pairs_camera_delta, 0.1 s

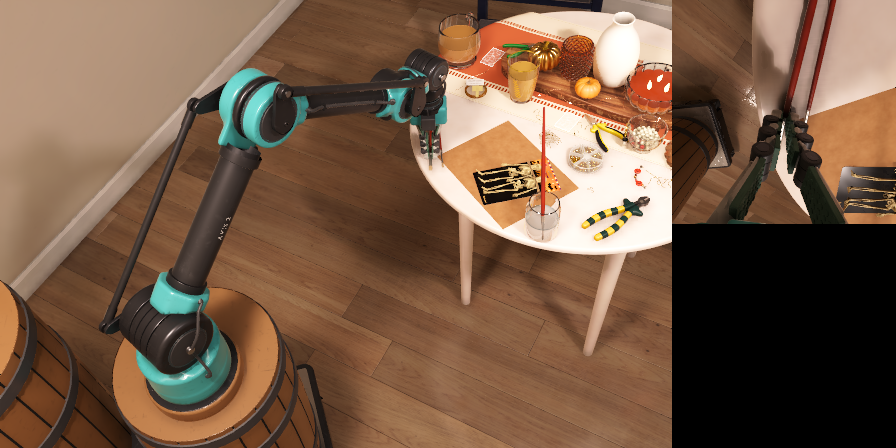R 228 -176 1774, 14 61 78, 99 -2 -16, 6. Camera 1339, -13 -60 -79

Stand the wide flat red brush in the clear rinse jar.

position x=+1 y=+0 z=+3 rotation rx=+0.2 ry=+0.0 rz=-0.1 grip=-6
